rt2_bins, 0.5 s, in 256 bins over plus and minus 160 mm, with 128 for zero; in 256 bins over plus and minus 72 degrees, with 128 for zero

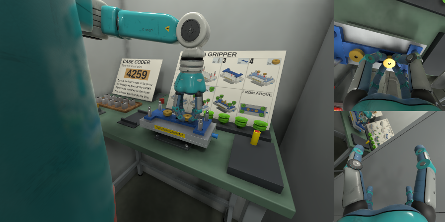R 419 -252 300, 39 91 -17, 91 -36 20, 126, tips 0 -73 123, 72 0 123, 0 72 123, -72 0 123. L 357 351 87, -1 0 -100, 100 -5 -1, 20, tips 0 17 122, 17 0 123, 0 -16 123, -16 0 123. Base. Head 59 23. Camera 123 80 257, 47 79 -40, 86 -52 0

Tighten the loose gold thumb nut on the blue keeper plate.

0 128 128 128 128 128 128 0 128 128 128 128 128 128 128 128 128 128 128 128 129 128 128 127 127 29 245 128 127 127 127 128 126 128 130 125 130 128 126 128 128 128 128 128
